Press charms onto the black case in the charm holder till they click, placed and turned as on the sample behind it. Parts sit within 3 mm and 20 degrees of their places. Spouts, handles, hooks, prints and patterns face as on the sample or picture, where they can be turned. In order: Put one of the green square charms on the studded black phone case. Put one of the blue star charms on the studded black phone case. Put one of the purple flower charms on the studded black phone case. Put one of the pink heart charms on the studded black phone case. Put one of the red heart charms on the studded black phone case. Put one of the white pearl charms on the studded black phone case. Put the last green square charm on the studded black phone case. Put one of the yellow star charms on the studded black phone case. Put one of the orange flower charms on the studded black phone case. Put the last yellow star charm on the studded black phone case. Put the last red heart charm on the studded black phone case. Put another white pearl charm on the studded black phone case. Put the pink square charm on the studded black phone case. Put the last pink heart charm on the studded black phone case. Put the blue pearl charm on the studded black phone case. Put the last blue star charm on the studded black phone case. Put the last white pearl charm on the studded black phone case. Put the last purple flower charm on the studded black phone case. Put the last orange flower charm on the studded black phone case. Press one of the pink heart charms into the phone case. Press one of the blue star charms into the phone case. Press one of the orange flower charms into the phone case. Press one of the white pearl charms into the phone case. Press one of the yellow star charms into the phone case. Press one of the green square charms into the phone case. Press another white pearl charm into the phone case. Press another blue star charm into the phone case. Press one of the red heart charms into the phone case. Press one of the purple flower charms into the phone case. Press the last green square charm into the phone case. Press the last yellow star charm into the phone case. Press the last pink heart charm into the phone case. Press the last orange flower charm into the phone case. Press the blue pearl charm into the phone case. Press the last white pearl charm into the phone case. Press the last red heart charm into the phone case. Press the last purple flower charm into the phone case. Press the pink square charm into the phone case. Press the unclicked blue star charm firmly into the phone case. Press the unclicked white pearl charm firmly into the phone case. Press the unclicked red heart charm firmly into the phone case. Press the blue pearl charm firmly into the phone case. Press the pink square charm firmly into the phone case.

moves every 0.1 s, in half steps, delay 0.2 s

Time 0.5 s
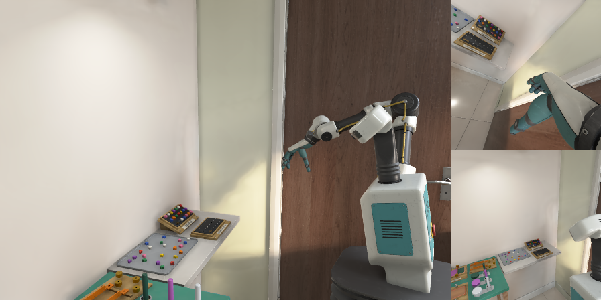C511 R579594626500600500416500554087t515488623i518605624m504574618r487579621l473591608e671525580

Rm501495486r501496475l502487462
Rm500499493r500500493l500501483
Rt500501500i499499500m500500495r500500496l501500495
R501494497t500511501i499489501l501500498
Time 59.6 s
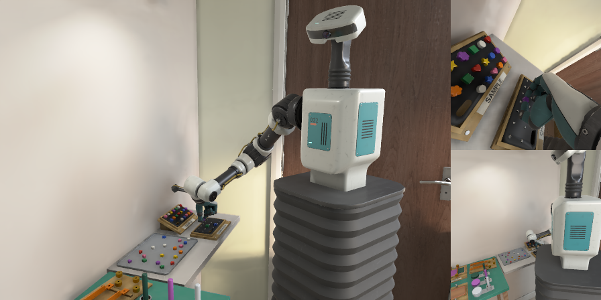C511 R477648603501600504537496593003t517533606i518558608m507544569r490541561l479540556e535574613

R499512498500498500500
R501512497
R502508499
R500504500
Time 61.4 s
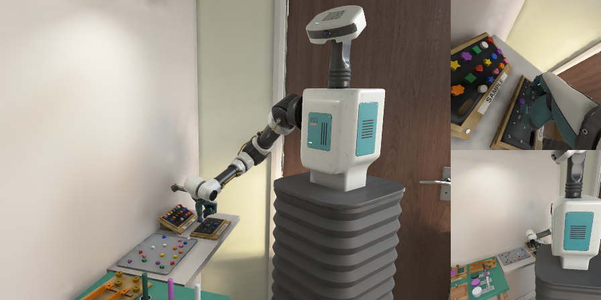C511 R477647603501600503534496594011t517528607i517566608m507543573r490541563l479539558e534573614

R479494468500470500500r500499501
R470498459500464500500
R463498452501460502500
R460498446501460502500
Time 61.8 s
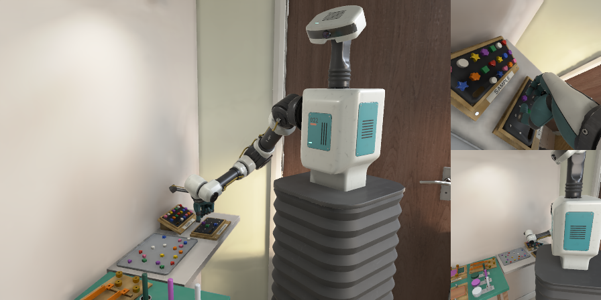C511 R474645599501600504517496598011t517528607i517566608m507544574r490540565l478539559e536576611

R460498444501460502500
R457498444500462500500l501500501
R458498445500462500500
R458498445501462502500
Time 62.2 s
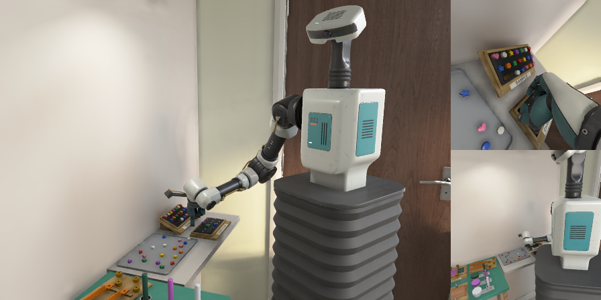C511 R465645588500600504489496599011t517528607i517566608m507544574r490540566l478539559e539588600

R460498444501462502500
R460498444500460500500
R457496444500460500500
R458496445498462501500
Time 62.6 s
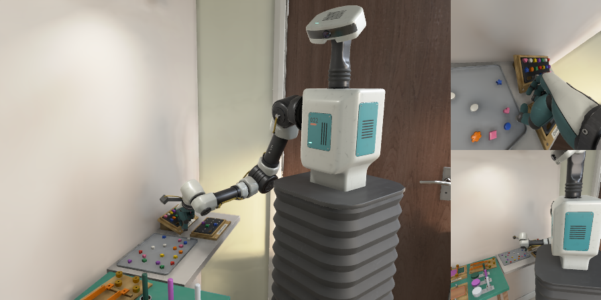C511 R456645577499600504463496593011t517529607i517566608m507544574r490540566l479539560e539596589

R458498445499462503500
R458498445501462502500
R459498443500462500500
R459496443498462501500
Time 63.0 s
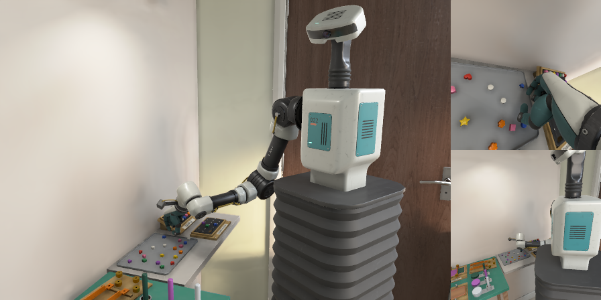C511 R447645566498600503438496579011t517529607i517566608m507544574r490540566l479539560e537599581

R460498444498460501500
R459500447501462502500
R458506445501462502500
R461510448498462501500
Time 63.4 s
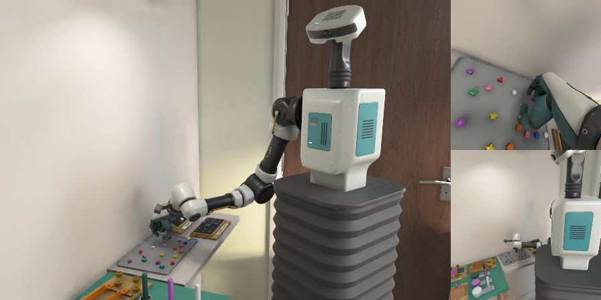C511 R438646555497600502419496559011t517529607i517566608m507544574r490540566l479539560e534601574

R466514452498460501500
R471516461498462501500
R476516467501462502500
R482514475500466500500
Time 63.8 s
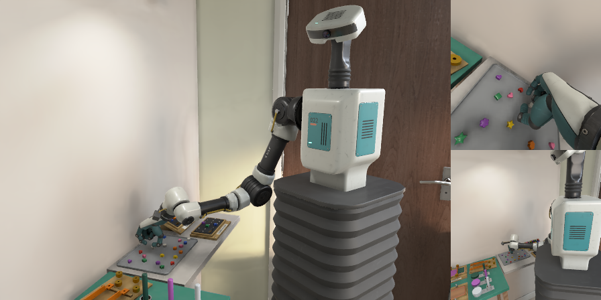C511 R430649545497600502406496534011t517529607i517566608m507544574r490540566l479539560e530601567

R489512483498472501500
R493506490498480501500
R499504494500488500500
hold
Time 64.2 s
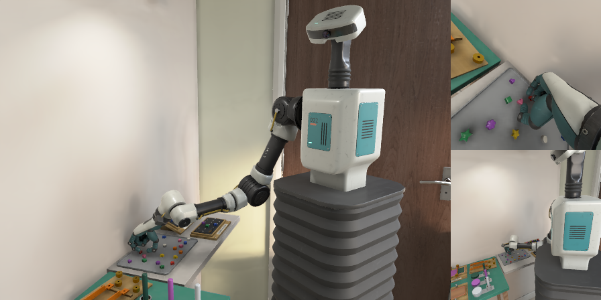C511 R427652540496600501401496512011t517529607i517566608m507544574r490540566l479539560e528601566

hold
R502498499
hold
hold
hold
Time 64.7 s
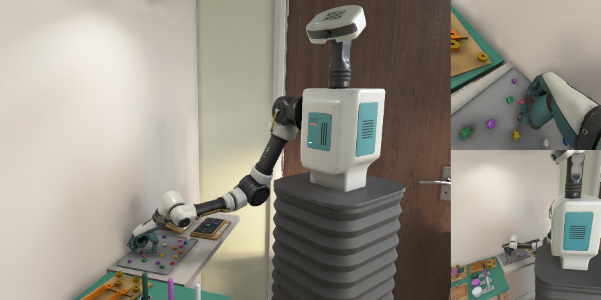C511 R426653540496600500400496509011t517529607i517566608m507544574r490540566l479539560e528601566

R502496499
R503496501
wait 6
R504502498
R504506495
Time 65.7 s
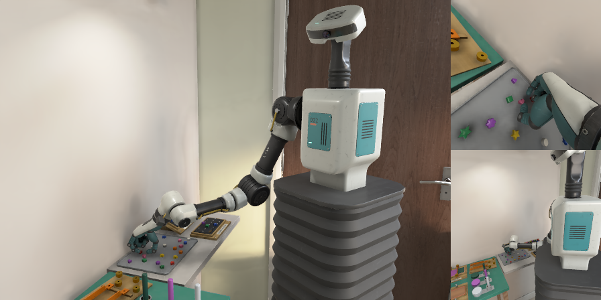C511 R426653540496600500400496509011t517529607i517566608m507544574r490540566l479539560e528601566

R504510495
R503508496
hold
R502500499
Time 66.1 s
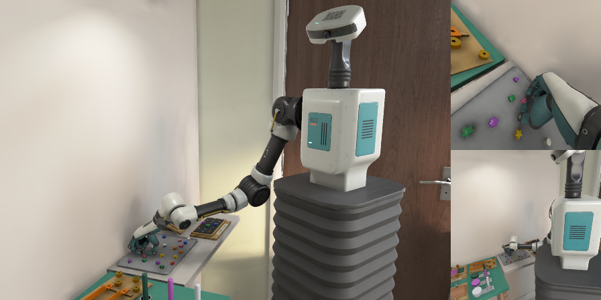C511 R427655539497600500400496509011t517529607i517566608m507544574r490540566l479539560e528601566

hold
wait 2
R502500499t500505500i501495500
R502502499
Ri501495500
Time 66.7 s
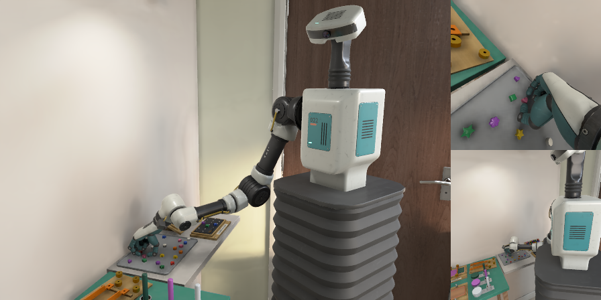C511 R427655539496600500400496509011t517529607i517566608m507544574r490540566l479539560e528601565

Ri500495500
Ri500495500
Rt500501500i500495500
Rt500499499i500499499l500500499
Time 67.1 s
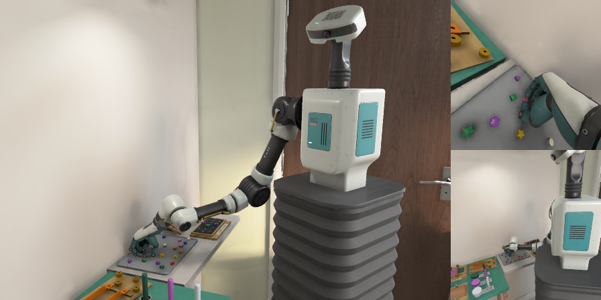C511 R427656539496600500400496509003t517533607i518560608m507544574r490540566l479539560e529601565

Rm500500498r500501498l500500498
Rt501503498i501497498m500500497l500500497
R502494499r500500497
R502488499m500500497r500500498l500500498
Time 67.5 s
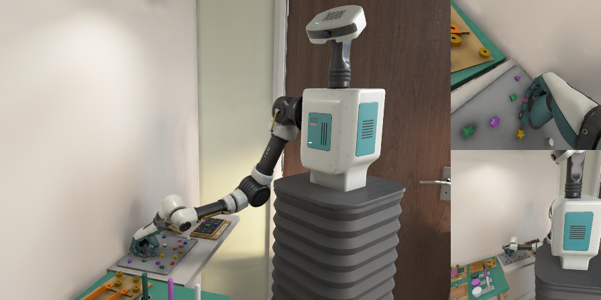C511 R427656539496600500400496509004t517532606i518558608m507544573r490540565l479539559e529601565

R502482499t500501500
R502476499r500501499
R504472503501504502500
R508468507501512502500
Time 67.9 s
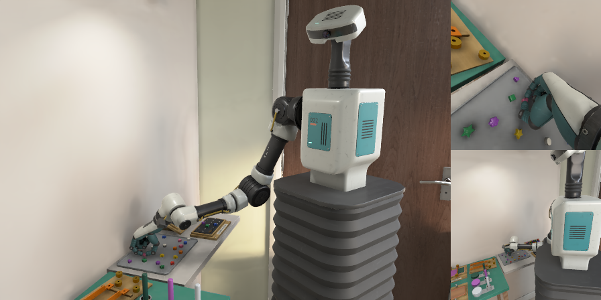C511 R427654539496600500400496509002t518533606i519558608m507544570r490540562l479539556e529601566

R518468518500520500500
R532470531500526500500
R544476545500532500500
R554482555500536500500
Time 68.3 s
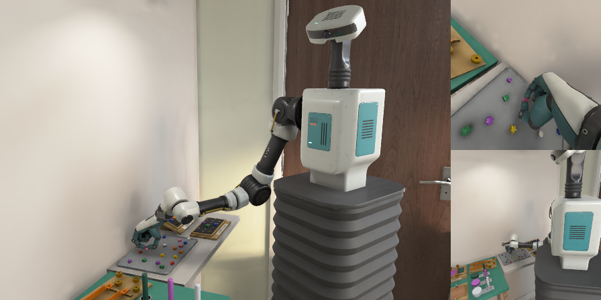C511 R429648542496600501402496519002t518533607i519558608m507544569r490541562l479539556e530601568

R560488563500538500500
R565494568500538500500
R566496569502540499500
R566498569501538497500
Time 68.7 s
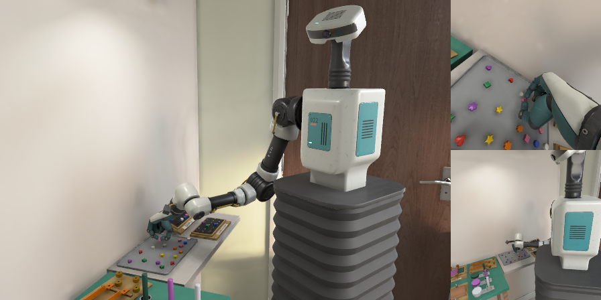C511 R441645554496600502410495543002t518533607i519557608m507544569r490541562l479539556e536600577

R566498569499538498500
R567498571500538500500
R564498566502538499500
R559498561502538499500
